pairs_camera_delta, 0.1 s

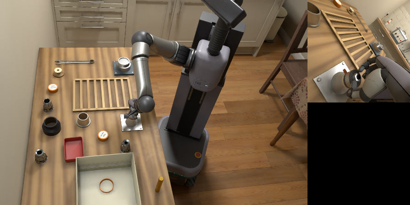R -101 52 1391, -13 64 75, -37 -74 57, 16, tips 14 19 91, 14 59 92, 5 37 62, -8 34 55. Base. Camera 1164, 13 -65 -75

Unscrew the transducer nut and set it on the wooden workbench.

position x=+2 y=+2 z=-1 rotation rx=-5.0 ry=+22.9 rz=+27.3 grip=-1 thumb thumb_x=+1 thumb_y=+0 thumb_z=+0 index index_x=+0 index_y=+1 index_z=+0 middle middle_x=+0 middle_y=+0 middle_z=+0 ring ring_x=+0 ring_y=+0 ring_z=-1 | base forward=+0 left=+0 turn_left=+0.0
